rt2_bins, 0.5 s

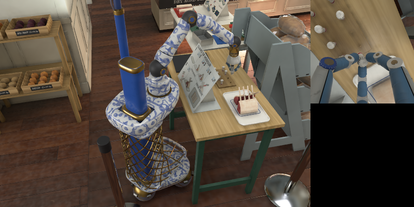R 510 -294 129, 24 1 -97, -20 -98 -6, 17, tips 0 -16 146, 14 8 146, -15 9 146. Base. Camera -966 -855 1182, 56 49 -66, 63 -78 -5

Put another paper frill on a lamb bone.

0 67 64 164 150 108 126 252 128 129 127 128 128 128 129 127 127 128 128 128
